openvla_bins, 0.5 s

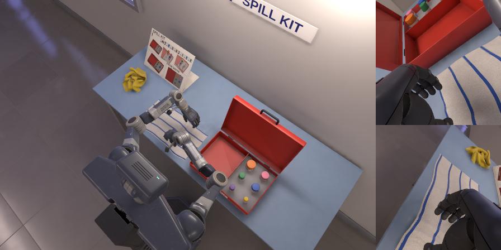R -108 110 1633, 4 46 88, -69 -62 36, 51, tips 15 14 124, 21 80 125, 4 79 125, -13 81 122, -28 82 109. L 15 -11 1678, 5 46 89, -77 -55 33, 51, tips 15 -14 124, 21 -80 125, 4 -79 125, -13 -80 122, -28 -82 109. Base. Camera 2393, -4 -46 -89

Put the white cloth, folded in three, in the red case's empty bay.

117 118 133 128 125 123 139 128 128 128 128 128 128 128 128 128 128 128 128 128 128 128 115 119 139 129 129 129 139 128 128 128 128 128 128 128 128 128 128 128 128 128 128 128 128 128 128
